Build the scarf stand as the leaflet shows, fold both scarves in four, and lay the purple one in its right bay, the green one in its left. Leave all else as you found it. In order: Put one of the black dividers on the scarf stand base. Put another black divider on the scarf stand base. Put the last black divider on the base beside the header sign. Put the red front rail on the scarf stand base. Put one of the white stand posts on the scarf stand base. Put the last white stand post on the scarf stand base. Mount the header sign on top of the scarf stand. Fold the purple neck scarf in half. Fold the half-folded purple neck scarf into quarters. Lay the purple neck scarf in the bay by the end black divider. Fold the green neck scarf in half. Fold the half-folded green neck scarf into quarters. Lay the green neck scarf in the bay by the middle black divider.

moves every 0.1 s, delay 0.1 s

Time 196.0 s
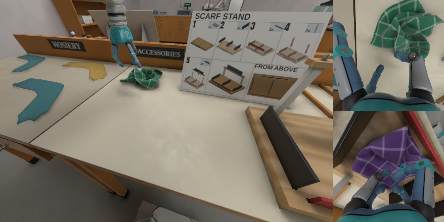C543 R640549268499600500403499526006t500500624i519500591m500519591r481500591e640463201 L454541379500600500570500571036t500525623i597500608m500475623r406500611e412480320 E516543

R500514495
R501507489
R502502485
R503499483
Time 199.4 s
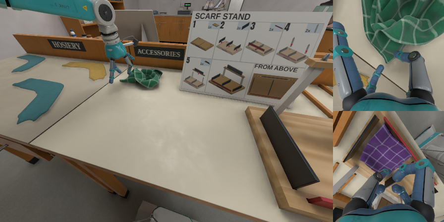C543 R637525261500600500403500526008t500498624i520500593m500520593r480500593e636448192 L446553383505599515595500468036t500525623i597500608m500475623r406500611e403484316 E516543

Rt500443501i567500516m500543528r433500516
Rt500451495i558500503m500545514r442500503
Rt500466492i537500490m500529502r463500490
Ri515500492m500514499r485500492
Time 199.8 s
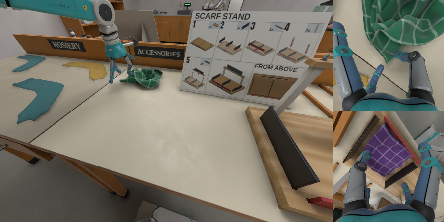C543 R637525261500600500403500526112t500438627i585500617m500564624r415500617e636448192 L446553383505599515595500468036t500525623i597500608m500475623r406500611e403484316 E516543

Ri507500494r493500494
Rt500498499i506500495r497500497
Ri503500497r497500497 L500506499498500500500
Ri503500497r498500498 L502518499496499501500
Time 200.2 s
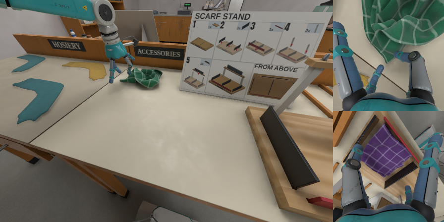C543 R637525261500600500403500526126t500427623i594500611m500573623r408500612e636448192 L446553383505599515595500468036t500525623i597500608m500475623r406500611e403484316 E516543

Rr496500496 L502524499496499502500
Ri503500497 L502522499497500501500
L500515499
L500508500
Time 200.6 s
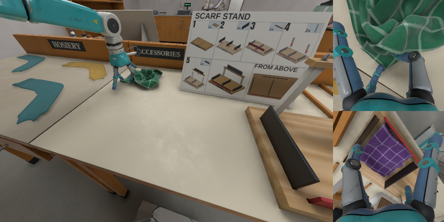C543 R637525261500600500403500526126t500427623i593500611m500572623r408500612e636448192 L447563382504599510595500469036t500525623i597500608m500475623r406500611e409489317 E516543

L500504499
hold
Lm500498501
L500503499
Lt500501501
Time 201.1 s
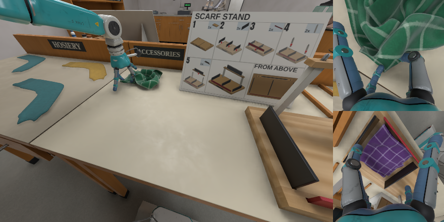C543 R637525261500600500403500526126t500427623i593500611m500572623r408500612e636448192 L447563383503599510595500469034t500524623i597500608m500477622r406500611e410489317 E516543

Lm500497502
Lt500496501m500503501r497500497
hold
Lt500495500m500504501
L499503499t500495500m500504501
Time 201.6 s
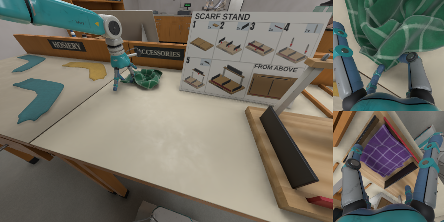C543 R637525261500600500403500526126t500427623i593500611m500572623r408500612e636448192 L447563383504599510595500469029t500521623i597500608m500479623r407500611e410489317 E516543

Lt500495500m500504501
Lt500495500m500504500
Lt500495500m500504500
Lt500495500m500504500
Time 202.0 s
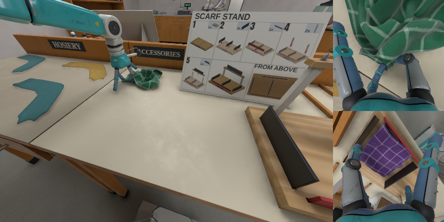C543 R637525261500600500403500526126t500427623i593500611m500572623r408500612e636448192 L447563383504599510595500469018t500515623i597500608m500484623r407500611e410489317 E516543

Lt500496500
Lt500496500m500503501
Lt500496501m500503501
L499503498t500496501m500504501
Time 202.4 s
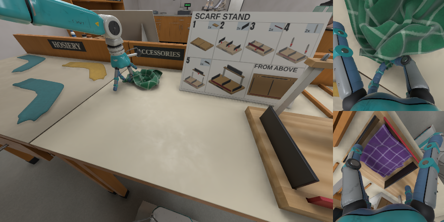C543 R637525261500600500403500526126t500427623i593500611m500572623r408500612e636448192 L447563383504599510595499469008t500509623i597500608m500488623r407500611e410489317 E516543

Lt500495500m500504500
Lt500494500m500505500
Lt500487492i498500502m500518489r498500498
Lt500475481i495500504m500534473r501500500
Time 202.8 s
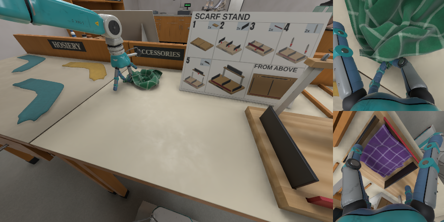C543 R637525261500600500403500526126t500427623i593500611m500572623r408500612e636448192 L447563383504599510595499469003t500506625i597500608m500489624r407500611e410489317 E516543

L498503498t500468470i495500504m500542456r503500503
L498503498i495500504r504500503
Li495500504m500541458r504500503
Li495500504r504500503
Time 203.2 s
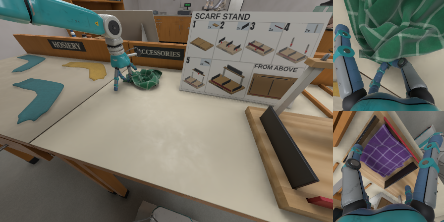C543 R637525261500600500403500526126t500427623i593500611m500572623r408500612e636448192 L447563383504599510595499469000t500504623i591500612m500491623r411500615e410489317 E516543

Lt500469472i494500504r504500503
Li494500504
Li494500504
R495500501t500509500i503500497m500492500 L499496498i494500503
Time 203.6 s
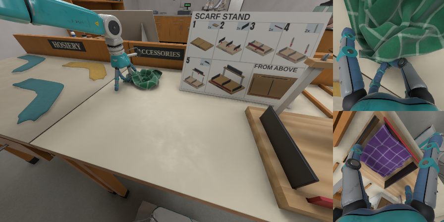C543 R637525261500600500403500526126t500427623i593500611m500572623r408500612e636448192 L447563383504599510595499469000t500504623i585500617m500491623r414500617e410489317 E516543

R488500504t500513500m500488500 L498483497i494500503
R483500506t500512500 L499467494
R482500505t500509500m500490499 L500455489499500501500i495500502
R481500504t500506500m500490499e502502507 L501450483498500501500
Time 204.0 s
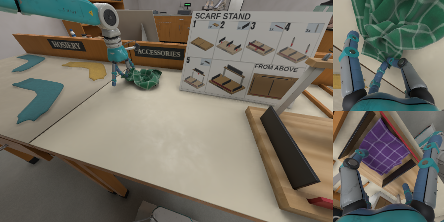C543 R632526262500600500403500526108t500440623i593500612m500561624r408500612e637449193 L447554381503599510595500469000t500504623i579500620m500491623r415500618e406486317 E516543

R482500505t500505500m500489500 L502448480498500501500
R482500506t500505500m500488500 L502447480498500501500
R482502505t500506500m500488500 L502446479497500501500
R482501505t500507500m500488500 L502445479497500501500
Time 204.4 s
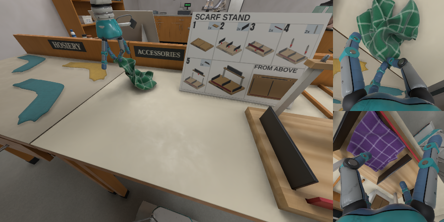C543 R624527265500600500403500526088t500447623i593500612m500548623r408500612e638451196 L448533373502600507595500469000t500504623i575500622m500491623r416500618e398475316 E516543

R481500505t500508500m500488500 L502446479497500501500
R482500506t500508500m500488500 L501446479
R482501506t500508500m500488500 L502446479498500501500
R482500505t500511500m500489500 L504448479497500501500
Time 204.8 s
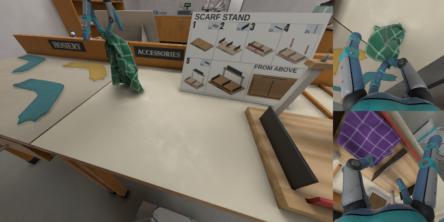C543 R616528267500600500403500526065t500456623i593500612m500534623r408500612e639455200 L448510363501600504595501469000t500504623i575500622m500491623r416500618e393464315 E516543

R482500505t500512500m500495500 L507449478497500501500
R482500505t500512500m500496500 L511452477497500501500
R482500505t500504499m500494498 L516456477e509472500
R482501506t500513495i502500499m500478491r498500498 L524460476e513467500
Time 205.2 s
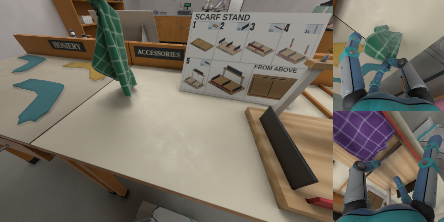C543 R609528270500600500403500526043t500470623i593500612m500526623r408500612e640459205 L452489354499600500595501469000t500504623i575500622m500491623r416500618e394454315 E516543

R482501505t500504500i504500497m500498500r496500496 L529464475e517467500
R482501505t500511497i502500498m500489495r497500498 L535469473e521469500
R482500505t500499502i502500498m500510504r498500498 L539471473e527474502
R482500505i502500498r497500497 L541472473499500500500e531479503
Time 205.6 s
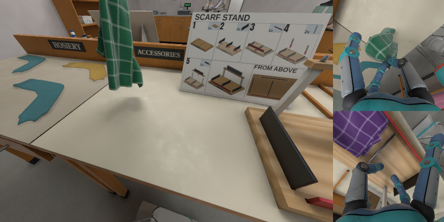C543 R601529272500600500403500526023t500479621i594500610m500515619r407500612e640464211 L466474343499600500595501469000t500504623i575500622m500491623r416500618e401440314 E516543

R482501505t500496502r497500497 L542473473e534475500
R483500505 L543474473e535476498
R483499505i503500497 L544475473e538480498
R484500504m500501500 L544478475e540485497
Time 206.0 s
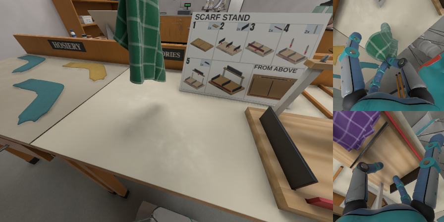C543 R593530275500600500403500526035t500476623i594500610m500524623r405500609e639468218 L484463332499600499595501469000t500504623i575500622m500491623r416500618e415430315 E516543

R484500504500499500500 L546482476e543487496
R485500504500497500500 L549487477
R485499504500496500500i503500497 L550492478
R486500504500495500500 L551496480
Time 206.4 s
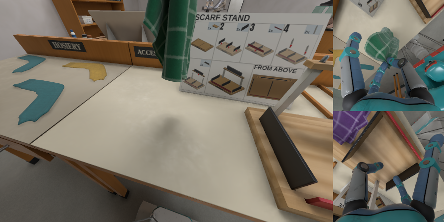C543 R587530277500600500403500523036t500476623i594500610m500524623r404500609e637472224 L505457322499600499595501469000t500504623i575500622m500491623r416500618e434424313 E516543

R487499504501494500500 L552497481
R487499503501494500500 L549501482
R487499502500495500500 L540505485
R487498503500495500500 L519513492
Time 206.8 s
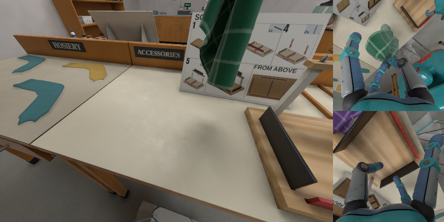C543 R581531278500600500401500515036t500476623i594500610m500524623r404500609e636474230 L526457314499600499595501469000t500504623i575500622m500491623r416500618e455423307 E516543

R488498504500495500500 L492524501
R488499504500494500500 L472533507
R487499503500494500500 L463536509
R488499502500495500500 L461537509
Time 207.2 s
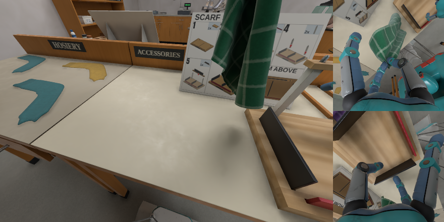C543 R576531280500600500400500507036t500476623i594500610m500524623r404500609e634476235 L522469315499600499595501469000t500504623i575500622m500491623r416500618e454427310 E516543

R488498502500495500500 L460537509
R488498503500494500500 L460537509e459516512
R488499503500494500500 L460538510
R488499503500495500500 L461537510
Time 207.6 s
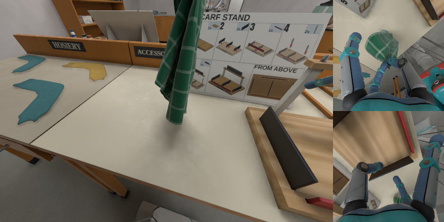C543 R571530281500600500400500498036t500476623i594500610m500524623r404500609e631478240 L505486320499600499595500469000t500504623i575500622m500491623r416500618e435435318 E516543

R488499503500495500500 L461537509e462526507
R488499503500495500500 L460537509e462526504
R488499503500495500500 L460537509e462521500
R488498503500494500500 L461537510
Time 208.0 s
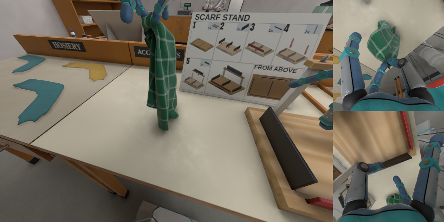C543 R566530283500600500400500491036t500476623i594500610m500524623r404500609e628479245 L488503324499600499595500469000t500504623i575500622m500491623r416500618e418445320 E516543

R488498503500494500500 L461537510
R488499502500495500500 L460538510
R488499502500495500500 L460538509
R488499503501494500500 L461537509
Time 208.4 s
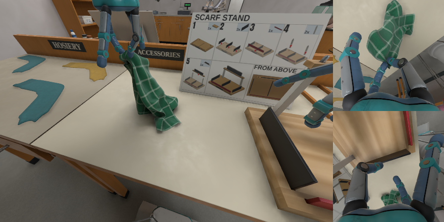C543 R561531284500600500402500483036t500476623i594500610m500524623r404500609e625480250 L471520329499600499595500469000t500504623i575500622m500491623r416500618e403453318 E516543

R488499503501494500500 L461537509
R490499502500496500500 L461537510
R493498501500497500500 L461538510
R496498500 L461538510
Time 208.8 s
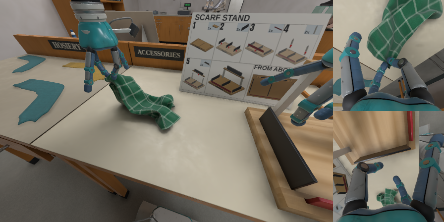C543 R556531286500600500403500476036t500476623i594500610m500524623r404500609e621481254 L456535333499600499595501469000t500504623i575500622m500491623r416500618e390461313 E516543

L460538509e481511488
L463534509
R500499500 L469529508
L478522505
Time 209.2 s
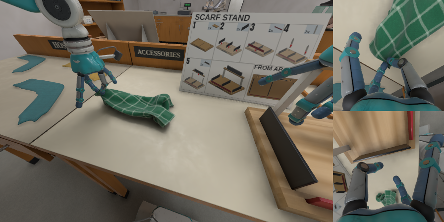C543 R555530286500600500403500475036t500476623i594500610m500524623r404500609e621481255 L438553338499600499595501469000t500504623i575500622m500491623r416500618e382466308 E516543

L487512503
L494505501
hold
hold
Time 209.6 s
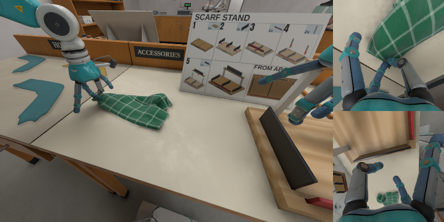C543 R555530286500600500403500475036t500476623i594500610m500524623r404500609e621481255 L432558339499600499595501469000t500504623i575500622m500491623r416500618e379469306 E516543

hold
R478502507500495499500
R456506516500491499500
R446507520500490500500
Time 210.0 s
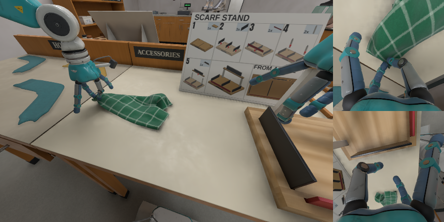C543 R549531289500600500405500470036t500475623i594500610m500524623r404500609e618482258 L432558339499600499595501469000t500504623i575500622m500491623r416500618e379469307 E516543

R447507520500490500500
R448507519500490500500
R447507519501490500500
R447507519501490500500
